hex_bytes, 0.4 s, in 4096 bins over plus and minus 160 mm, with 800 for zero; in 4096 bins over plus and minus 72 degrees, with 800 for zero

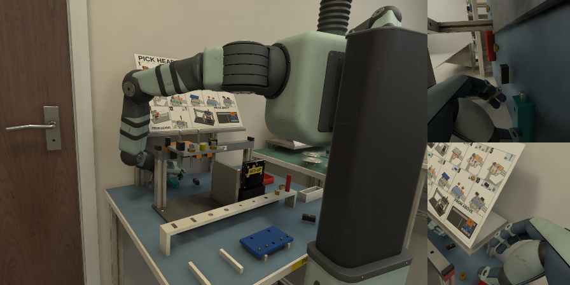R 248 9 1060, -36 82 -45, -78 0 63, 29, tips 12 18 105, 20 60 105, 5 61 105, -8 34 55. L -147 359 945, -10 72 69, -93 19 -33, 40, tips 12 -13 104, 20 -66 105, 5 -66 105, -9 -34 55. Base. Camera 401, 1 21 98, 100 -5 0

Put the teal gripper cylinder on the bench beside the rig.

800800800800800800A258008008008008008008008008008008008007FA80087280080080081B800800800800800800800800800800800800800800800
